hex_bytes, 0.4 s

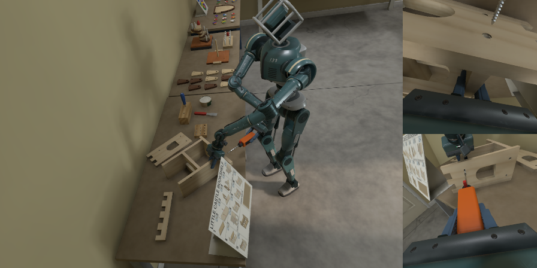R 82 1278 1258, -73 43 -53, -59 0 81, 42. L -164 1280 1078, -40 87 -30, 59 0 -81, 18. Base. Camera 1386, -12 68 72, 99 17 0

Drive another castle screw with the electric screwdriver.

8217FE84F8047EE7FBB4F800800800800800800FF7800800800
